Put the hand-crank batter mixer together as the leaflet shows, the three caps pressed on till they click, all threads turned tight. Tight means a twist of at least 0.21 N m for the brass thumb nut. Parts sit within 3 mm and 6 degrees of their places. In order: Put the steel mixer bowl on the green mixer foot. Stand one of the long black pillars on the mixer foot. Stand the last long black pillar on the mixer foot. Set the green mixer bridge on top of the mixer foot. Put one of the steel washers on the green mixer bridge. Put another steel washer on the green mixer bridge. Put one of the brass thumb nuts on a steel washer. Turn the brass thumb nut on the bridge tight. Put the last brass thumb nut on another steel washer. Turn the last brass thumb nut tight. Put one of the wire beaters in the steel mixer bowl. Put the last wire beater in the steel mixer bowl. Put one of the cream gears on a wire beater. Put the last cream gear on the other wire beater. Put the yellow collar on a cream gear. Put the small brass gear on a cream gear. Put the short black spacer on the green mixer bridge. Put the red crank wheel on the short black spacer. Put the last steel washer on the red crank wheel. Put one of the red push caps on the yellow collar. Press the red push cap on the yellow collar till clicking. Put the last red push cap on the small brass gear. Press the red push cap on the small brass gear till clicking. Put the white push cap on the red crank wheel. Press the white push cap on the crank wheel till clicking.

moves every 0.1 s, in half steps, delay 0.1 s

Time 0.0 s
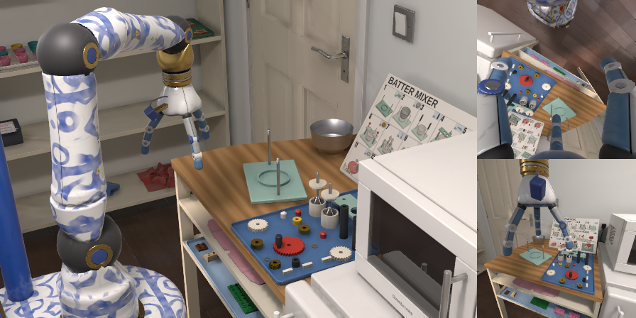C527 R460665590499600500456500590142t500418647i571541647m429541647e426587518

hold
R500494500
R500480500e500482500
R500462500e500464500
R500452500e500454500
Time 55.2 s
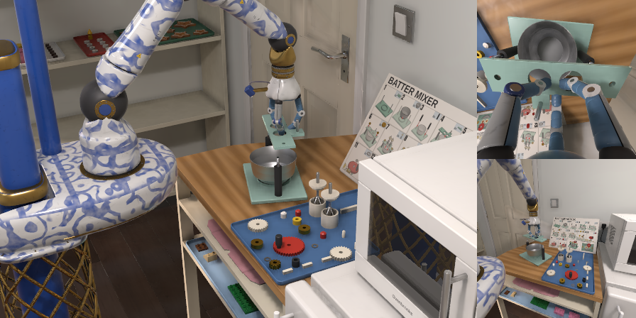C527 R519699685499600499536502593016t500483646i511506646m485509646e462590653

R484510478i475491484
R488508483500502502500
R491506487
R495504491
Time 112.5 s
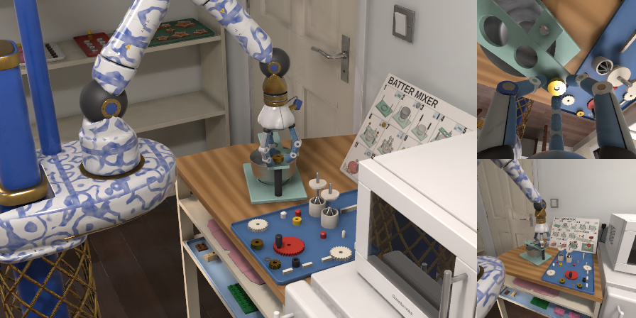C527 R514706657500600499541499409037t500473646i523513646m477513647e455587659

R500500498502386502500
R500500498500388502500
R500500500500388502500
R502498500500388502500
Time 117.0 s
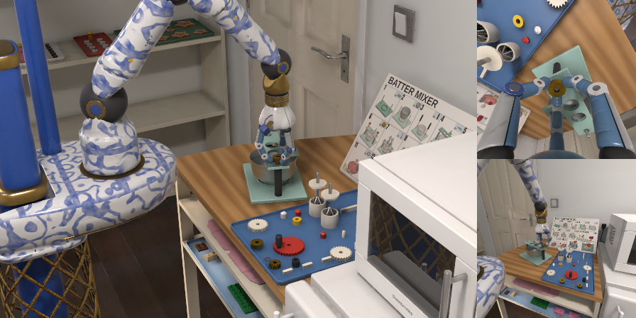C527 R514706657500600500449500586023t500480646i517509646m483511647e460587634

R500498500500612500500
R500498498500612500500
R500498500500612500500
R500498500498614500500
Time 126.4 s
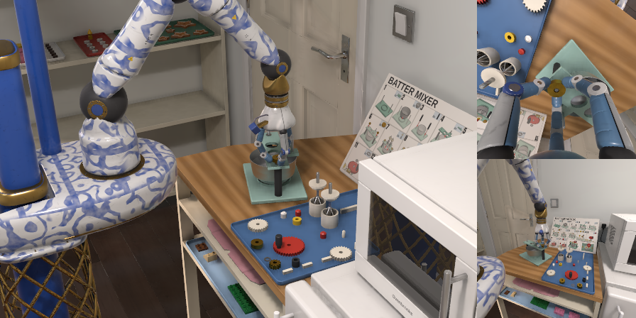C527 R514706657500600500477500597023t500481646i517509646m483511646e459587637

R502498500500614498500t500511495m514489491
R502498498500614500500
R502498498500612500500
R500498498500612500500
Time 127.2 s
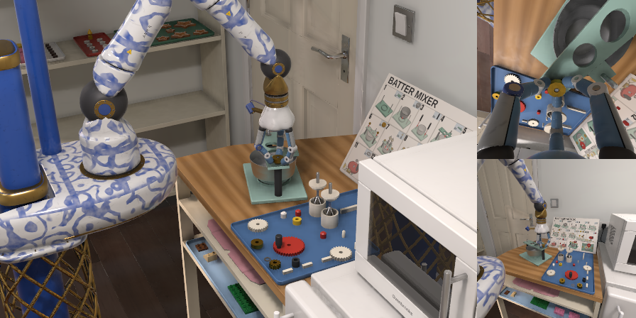C527 R514706657500600500599500517023t500481646i517509646m483510646e457586649

R500498496498612500500
R500498496498612500500
R500498496500612498500
R498498496500614498500
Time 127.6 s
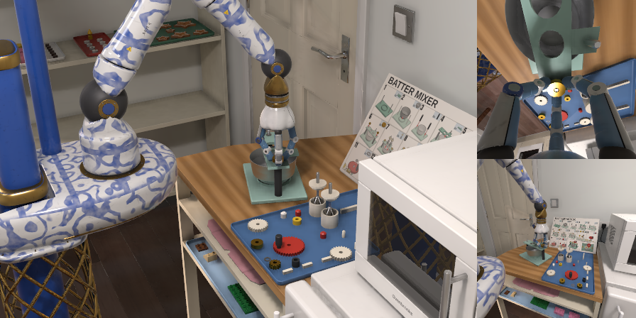C527 R514706657500600500580500440023t500481646i517509646m483510646e457587655

R498498496498614498500
R498498496498612500500
R498498496500612500500
R498498496500612500500
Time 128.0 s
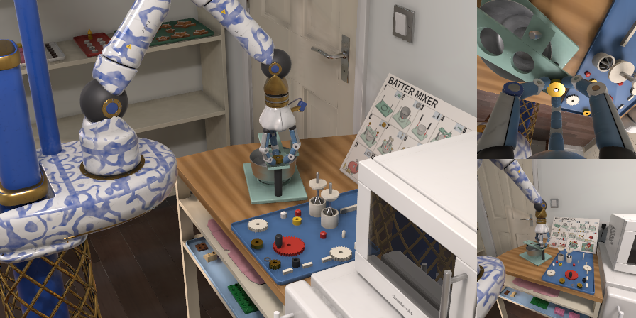C527 R515706657500600500511500401023t500480646i517509646m483509646e456588661

R498498496498614498500
R496498498498614500500
R496498498500612500500
R498498498500608500500
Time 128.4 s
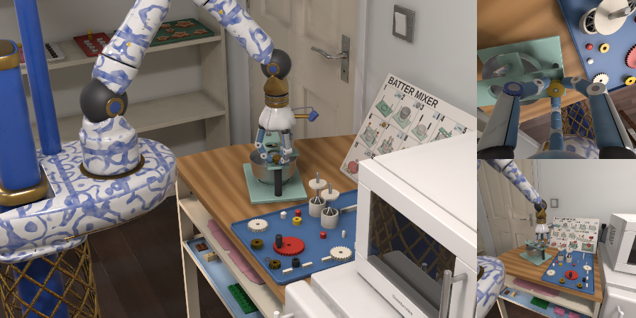C527 R515707657500600500435500424023t500480646i516509646m482509646e455590668

R498498498498590500500
R498498498498566500500t500509496i488496494m512493494
R498496498500536500500t500503499i496498498m504497498
Rt500499500i501500500m499500500
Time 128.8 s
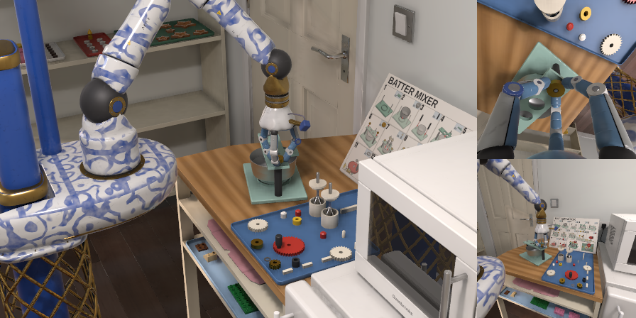C527 R514707657500600500402500479023t500480646i516509646m482509646e454592675

Rt500499500i501500500m499500500
Rt500498500i502501500m499501500
Rt500498500i502501500m499501500
R500500500t500496500i504502500m498502500
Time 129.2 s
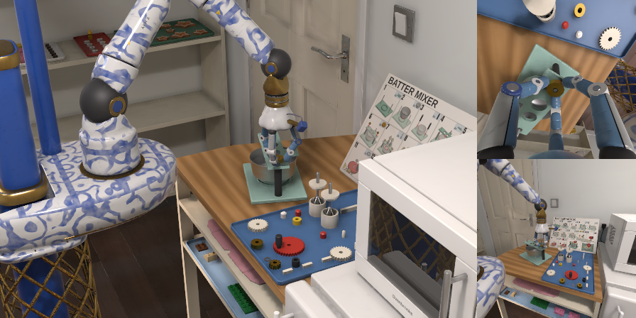C527 R514706656500600500401500484028t500477647i517510646m479510647e454592675

Rt500497500
Ri504502500
Rm499501500
Rm500501500
Ri501501500m500501500
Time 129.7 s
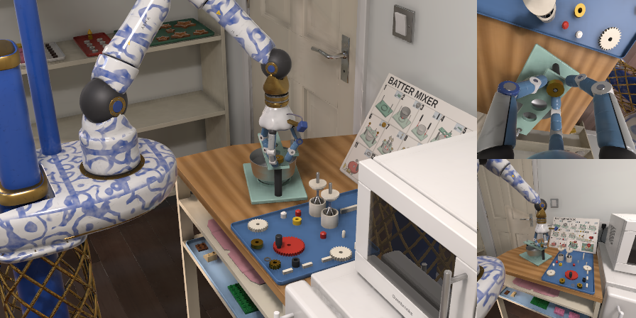C527 R514706657500600500401500484036t500474647i522513646m477513647e454593675

Rt500499500
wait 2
R500500500500478500500
R500500500500452500500
R500500500500422500500
R500500500500400502500
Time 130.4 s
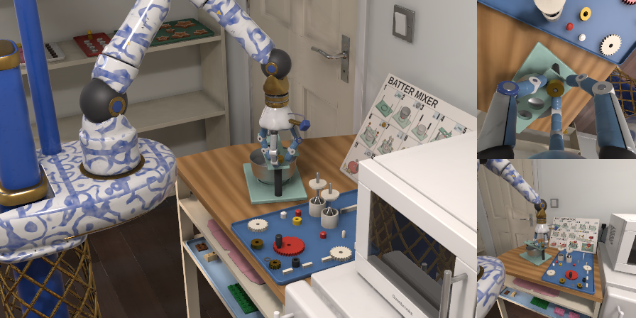C527 R514706657500600500405500468036t500473647i523513646m477513647e454592673

R500500500500390502500
R500498500500388500500
R498498500500388500500
R500498500500388502500
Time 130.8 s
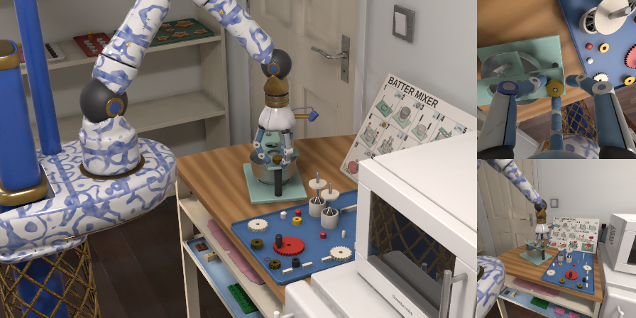C527 R514706657500600500453500412036t500473647i523513646m477513647e455589667

R500500500500388502500
R502500500500388502500
R500500500500388502500
R500500500502386502500
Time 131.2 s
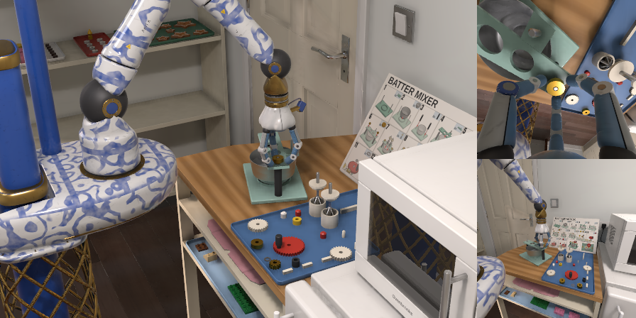C527 R514706657500600499531499405036t500473647i523513646m477513647e456587660

R500500500502388502500
R500500500500388502500
R500500500500388500500
R500500500500388500500
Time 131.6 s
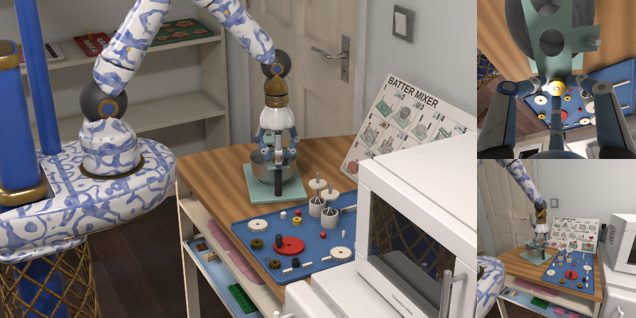C527 R514706657500600500591500458036t500473647i523513646m477513647e457586654

R500500500500386502500
R500500500500386502500
R500500500500388502500
R500498500500388502500
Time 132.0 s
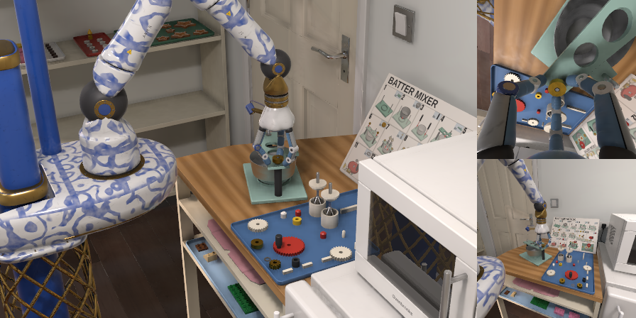C527 R514706657500600500593500537036t500473647i523513646m477513647e458586648

R500498500500388502500
R500500500500388502500
R500500500500388500500
R500500500500388500500
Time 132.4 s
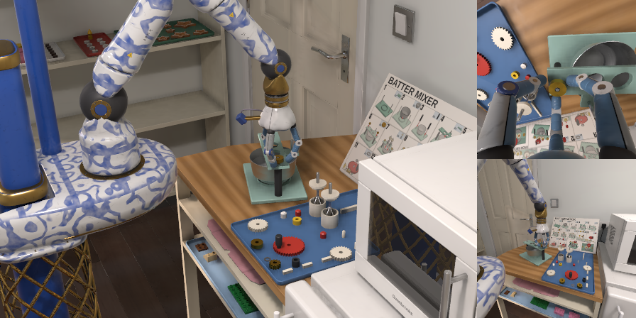C527 R514706656500600500537500593036t500473647i523513646m477513647e459586642

R500500500500388502500
R500500500500388502500
R500500500500388500500
R500500500500386500500
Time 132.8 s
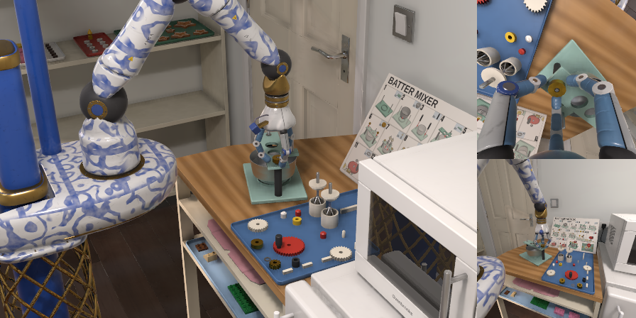C527 R514706656500600500458500591036t500473647i523513646m477513647e460587636

R500500500500386502500
R500500500500392502500
R500500500500412500500
R500500502500434500500
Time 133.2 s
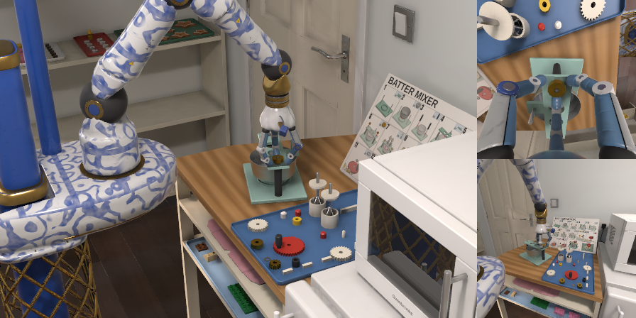C527 R514706656500600500405500532036t500473647i523513646m477513647e461589629

R500500500500464500500
hold
hold
hold
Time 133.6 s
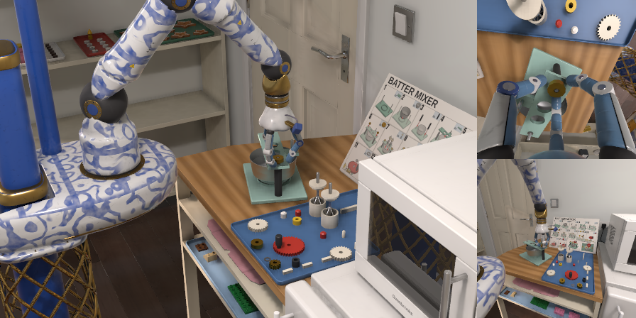C527 R514706656500600500400500501036t500473647i523513646m477513647e462590627

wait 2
Rt500503500i498499500m503499500
Rt500505500i496498500m505497500
Rt500505500
Rt500505500i496498500m505497500
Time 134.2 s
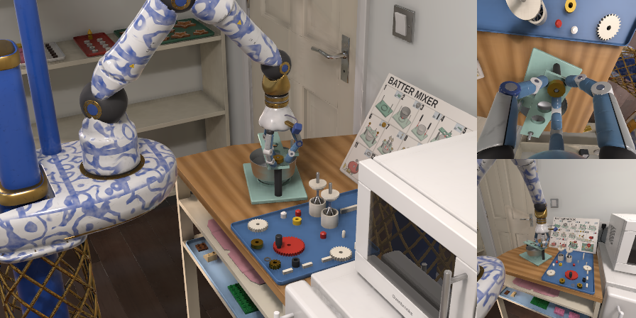C527 R514706656500600500400500502030t500477647i520512646m480511647e461590627

Rt500505500i496498500m501500499
Rt500505500i496498500
R500500500t500503499i497498499m506497498
Rt500507497i492495496m512493495
R498500500500502500500t500509495i489493494m515491493
R500500500500522500500
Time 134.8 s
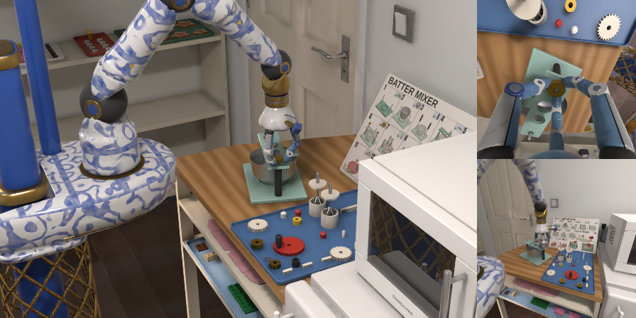C527 R514706656500600500400500502024t500481647i518510646m482511647e461590627

R500500500500548500500m513492494
R500498500500578500500i489495495m512492494
R500498500500598498500t500509496i488495494m512491494
R500500500500610498500t500511495i486494493m514490493
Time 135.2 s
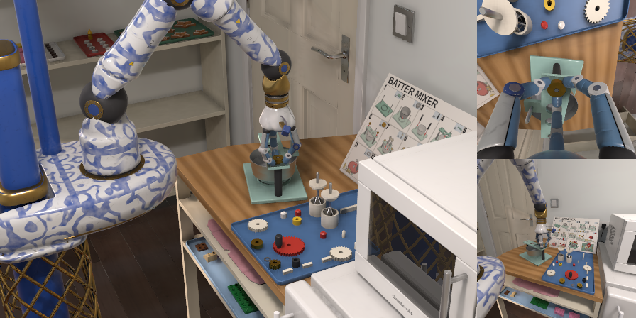C527 R514706657500600500409500542023t500481646i518510646m483511647e461589630

R500498498500612500500t500512495i485493492m515489492
R500498498500614500500t500512494i484492492m516489491
R500498498500614500500
R500498500500612498500
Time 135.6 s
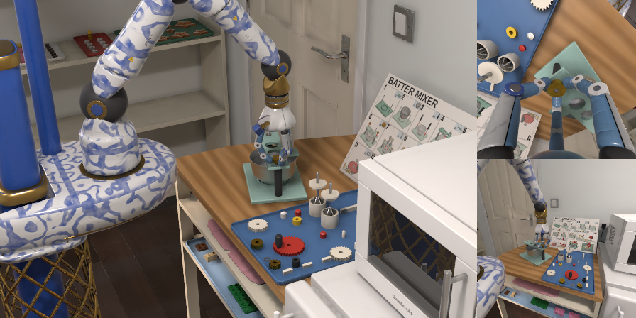C527 R514707657500600500468500595023t500481646i517510646m483511647e460587636

R500498500500612498500
R500498498500612500500
R500498498500612500500
R500498498500614500500
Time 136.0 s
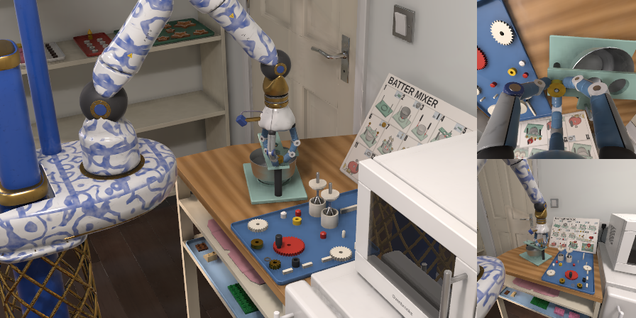C527 R514707657500600500546500589023t500481646i517510646m483511647e459586642

R500498498500614498500
R500498496500612498500
R500498498500612500500m515488491
R500498498500614500500
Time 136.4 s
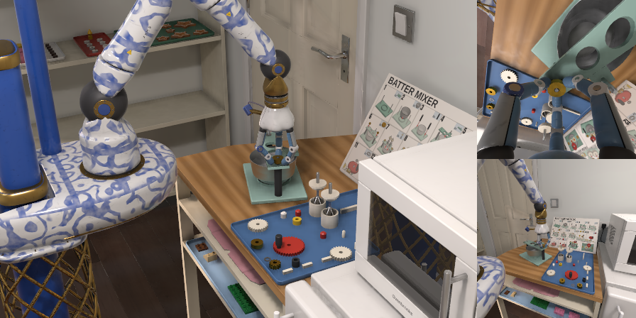C527 R514707657500600500596500527023t500481646i518510646m484511646e458586648

R500498496498614500500
R498498496498612500500i483493491m514488492
R498498496500612498500
R498498498500612498500
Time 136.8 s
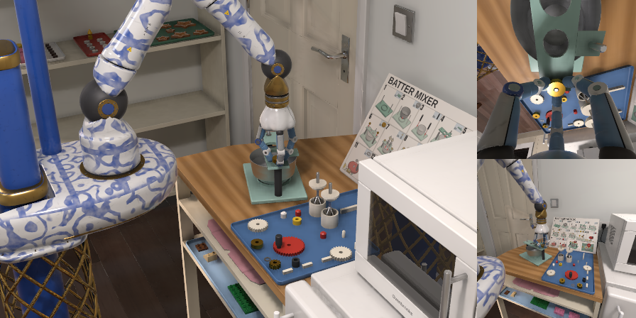C527 R514707657500600500586500448023t500480646i518509646m484510646e457587654

R498498498500614500500
R498498498500614500500
R498498498500612498500
R498498498498612498500
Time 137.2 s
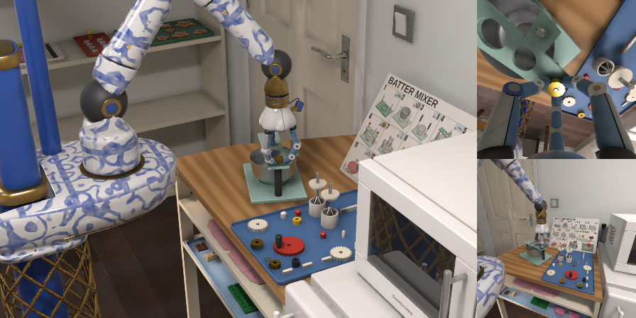C527 R514707657500600501521501402023t500480646i517509646m483509647e456588660

R498498498498614500500
R498498498500614500500
R498498498500612498500t500514494i486493493m514489492
R498498498500612498500
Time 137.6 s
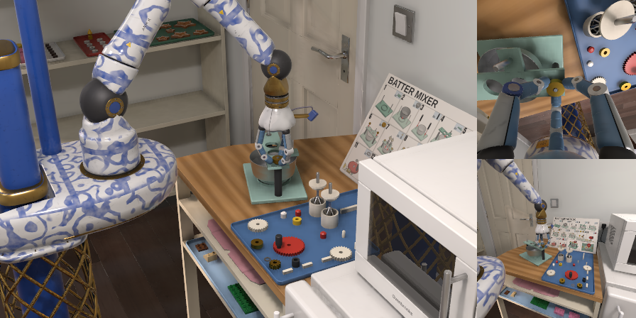C527 R514707657500600500443500418023t500479646i516510645m483509647e455589667

R500498498498608498500
R500498498498590500500
R500498498500566500500t500511496i491494495m511492494
R500498498500536500500t500503498i497497498m504497498
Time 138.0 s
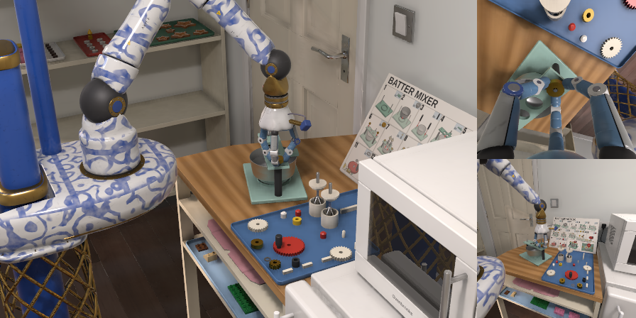C527 R514707657500600500403500474023t500480646i515511645m482509647e454592674

Rt500499500i501500500m500499500
R500498498t500498500m499500500
Rt500498500i502501500m499500500
Rt500498500i502501500m499501499
R500500500500500500500t500496500i504502500m496502499
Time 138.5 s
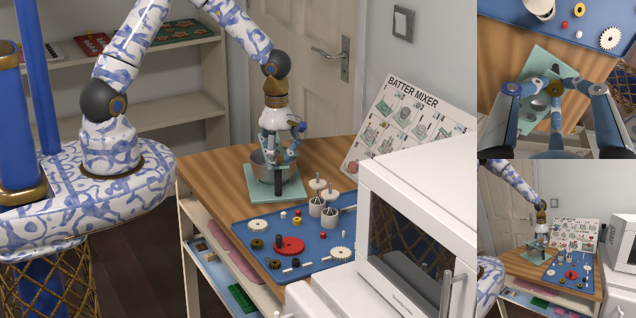C527 R514707656500600500401500484027t500477647i516511646m480510648e454593675

Rt500497500i504502501m496503499
Ri504501501m497503500
Rm499502500
Ri502500500m501501500
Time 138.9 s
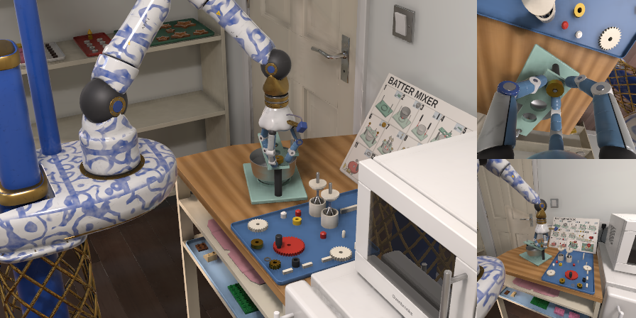C527 R514707656500600500401500485036t500474647i521513646m476513647e454593675

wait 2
R500500500500478500500
R500500500500454500500
R500498498500426500500
R500498500500406502500
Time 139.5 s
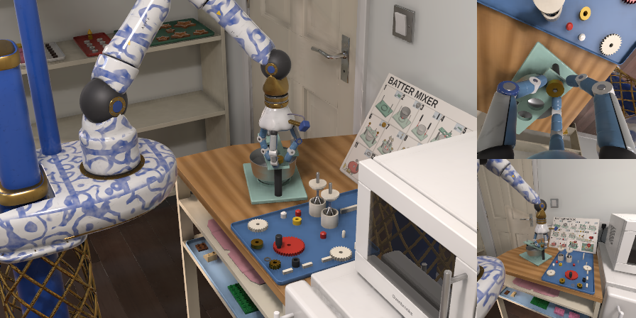C527 R514707657500600500405500469036t500474647i522513646m477514647e454592674

R500500500500396502500
R500500500500394502500
R500500500500394500500
R500498500502394500500
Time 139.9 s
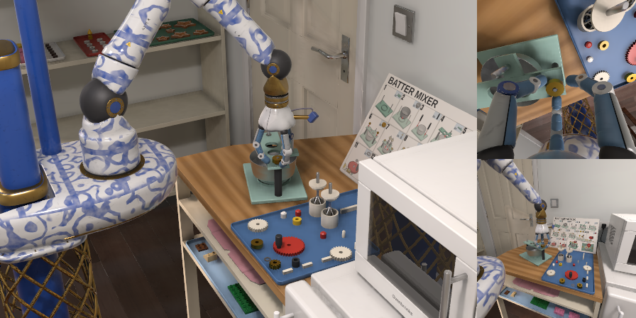C527 R514707656500600500448499414036t500474647i522513646m477514647e455590667

R500500500500394502500
R500500500500394502500
R502500500500394502500
R500498500500394502500
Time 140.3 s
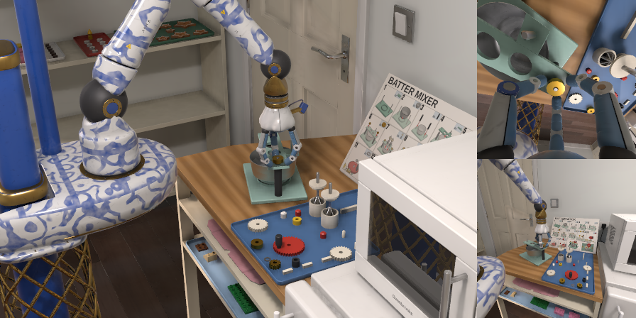C527 R514707657500600500522500403036t500474647i522513646m477514647e456588661

R500500500500394502500
R500500500502394502500
R500500500502394502500
R500498500500394500500
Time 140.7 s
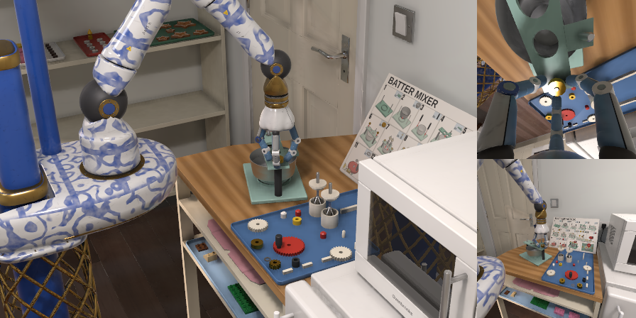C527 R514707657500600500584500446036t500474647i522513646m477514647e457587655

R500500500500394500500
R500500500500394502500
R500500500500394502500
R500500500500398502500
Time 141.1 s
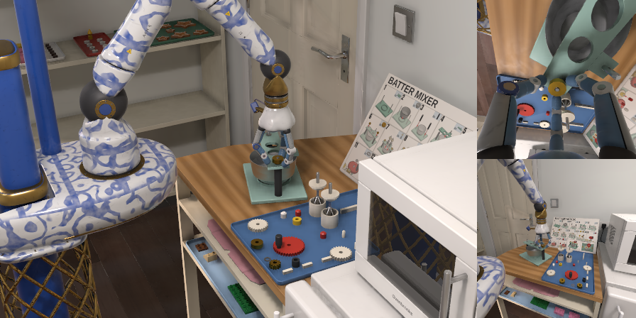C527 R514707656500600500598500519036t500474647i522513646m477514647e458586649

R500500500500416500500
R500500500500438500500
R500500500500466500500
hold
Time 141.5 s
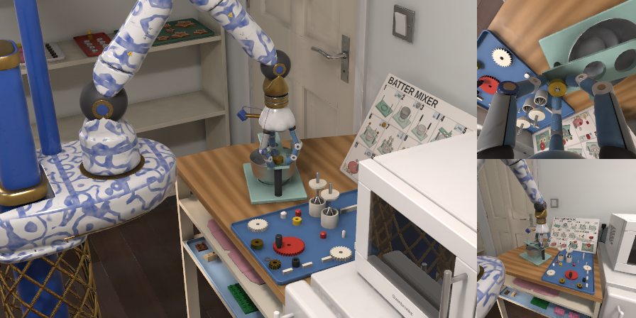C527 R514707656500600500569500572036t500474647i522513646m477514647e458586645

hold
hold
hold
R498498502
Rt500503500i498499500m502498500
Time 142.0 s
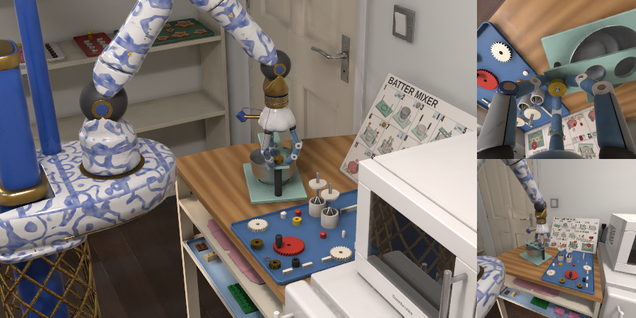C527 R514707656500600500565500576036t500474647i522513646m477514647e458586644

R500500502t500505500i496498500m504497500
Rt500505500m504497500
Rt500505500i496498500m505497500
Rt500505500i496498500m505497500
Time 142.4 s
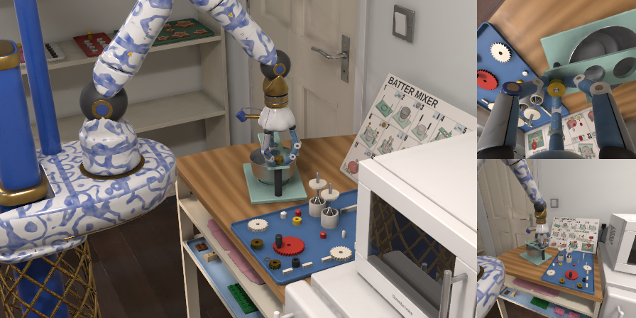C527 R514707657500600500565500576028t500478647i519511646m481511647e458586645

Rt500503500i496498500m501500500
Rt500504498i495497498m506496497
Rt500509495i489493494m512493493
R500500500500504500500m513492493
R498498500500520500500m512493494
R498498500500540500500
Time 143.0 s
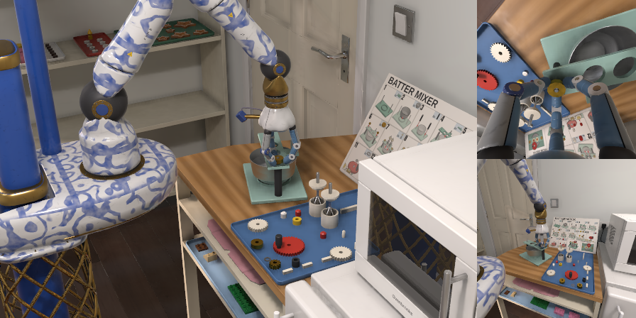C527 R514707657500600500566500575024t500481646i517510646m483510646e458586645

R498498500500566500500m510492495
R498498500500588500500t500510496i488494494m512490494
R498498500500598500500t500511495i486493492m513489492
R498498500500600498500t500512495i484493492m514488492
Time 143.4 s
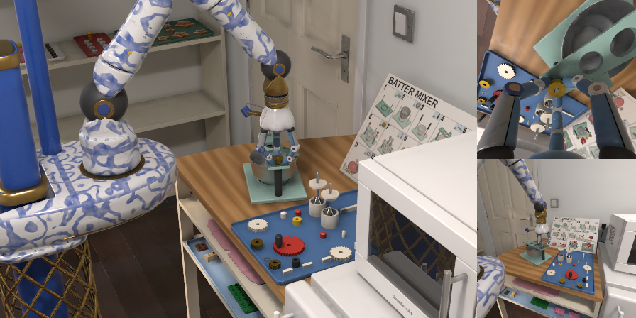C527 R514707657500600500592500540024t500481646i518509646m483512646e458586648

R498498502500600498500m513487492
R500498502500600498500i482495492m512486492
R502498502500600498500i481497492
R502498500500598500500t500509496i482501493m509487494
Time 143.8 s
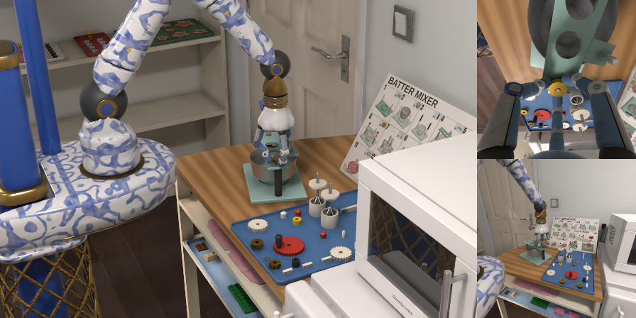C527 R514707657500600500596500470023t500482646i520505646m485512646e457586653

R500498498500582500500t500508497i484506495m506485495
R500498498500564498500t500509496i482507494m507482493
R498498498500558498500t500511495i480508493m508480492
R498498498500560498500i479508493m509478491
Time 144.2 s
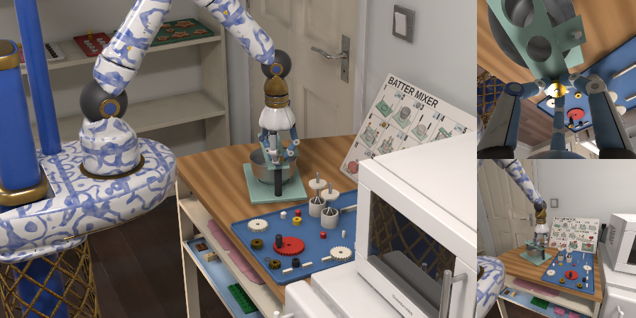C527 R514707657500600500563500422022t500482646i519502645m486515646e456587658

R498498496500564500500m508477491
R496498496500560500500m511481491
R494498497500538500500
Ri485500493m515487490
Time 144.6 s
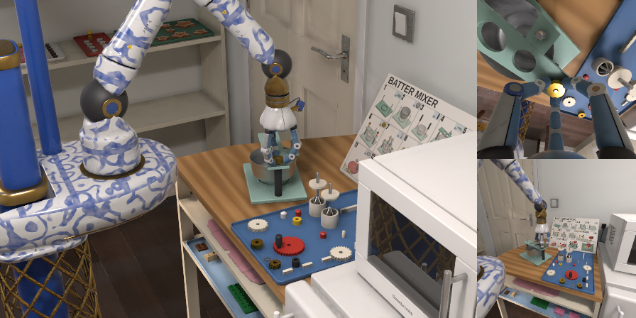C527 R515707657500600500525500403023t500481646i514510645m480508647e456588661

hold
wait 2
Rt500517491i479495489m524483485
R492498497500500502500t500520489i477493486m526482482
R492498497500506502500m527482482
